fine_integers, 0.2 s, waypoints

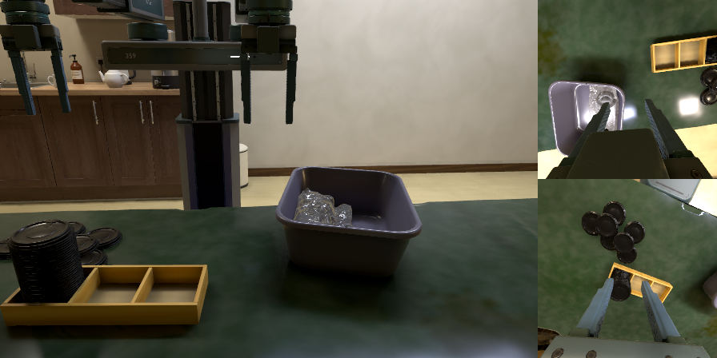R 686 -216 327, 7 5 -100, -23 97 4, 46. L 788 181 326, 0 0 -100, -10 -99 0, 57. Camera 1358 132 426, -93 8 -35, 8 100 1
68597,-21633,32742,-3534,30431,699,4565,78834,18069,32637,-31366,1643,52,5717

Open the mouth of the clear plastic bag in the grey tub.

69017,-16500,33241,-8321,28257,1869,565,78047,19790,32646,-31156,3970,66,4500
